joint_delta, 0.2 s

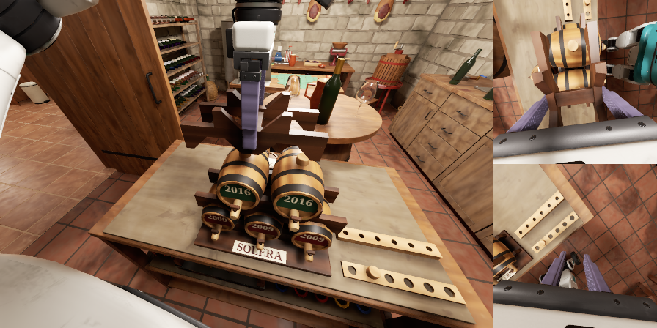R joints 133 86 -108 122 106 -109 78, 320 -390 270, 0 0 -100, -64 -77 0, 42. L joints 126 26 -97 85 122 -102 -20, 444 119 383, 0 0 -100, -98 -18 0, 112. Torso joints 399. Base. Head 20 42. Camera 149 29 554, 70 25 -67, 34 -94 0

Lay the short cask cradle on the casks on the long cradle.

R500501500501500500500500 L485443505478500521506490 B500500500
